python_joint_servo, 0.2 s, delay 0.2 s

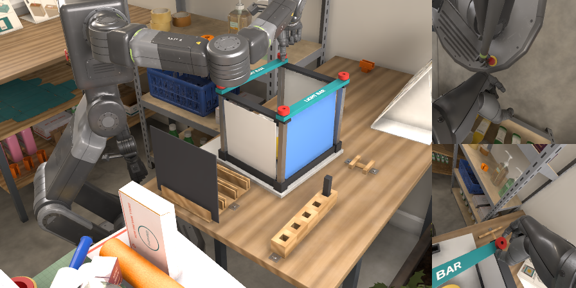R joints 88 47 -76 88 103 -67 -27, 525 -174 1070, 1 0 -100, 42 91 0, 18, tips 15 24 124, 15 71 125, 6 43 74, -10 41 66, -21 40 59. L joints -2 15 -69 30 -26 -22 3, 56 309 388, 14 72 -68, -8 69 72, 27, tips 15 -17 124, 15 -76 126, 7 -44 74, -10 -40 66, -21 -39 59. Torso joints 336. Base. Camera -68 -1364 1629, 24 79 -56, 95 -32 -5
right.servo_j([1.528, 0.820, -1.335, 1.527, 1.794, -1.173, -0.472])
right.gripper.move(0.018)
right.move_thumb(0.015, 0.024, 0.124)
right.move_index(0.015, 0.071, 0.125)
right.move_middle(0.006, 0.043, 0.074)
right.move_ring(-0.010, 0.041, 0.066)
right.move_little(-0.021, 0.040, 0.059)
left.servo_j([-0.038, 0.260, -1.211, 0.516, -0.448, -0.387, 0.045])
left.gripper.move(0.027)
left.move_thumb(0.015, -0.017, 0.124)
left.move_index(0.015, -0.076, 0.126)
left.move_middle(0.007, -0.044, 0.074)
left.move_ring(-0.010, -0.040, 0.066)
left.move_little(-0.021, -0.039, 0.059)
torso.move(0.336)
base.move(0.000, 0.000, 0.000)

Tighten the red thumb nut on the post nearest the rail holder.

right.servo_j([1.527, 0.822, -1.335, 1.529, 1.794, -1.172, -0.473])
right.gripper.move(0.012)
right.move_thumb(0.015, 0.025, 0.125)
right.move_index(0.016, 0.064, 0.125)
right.move_middle(0.006, 0.043, 0.075)
right.move_ring(-0.010, 0.041, 0.065)
right.move_little(-0.022, 0.040, 0.059)
left.move_index(0.015, -0.075, 0.126)
left.move_ring(-0.010, -0.040, 0.065)
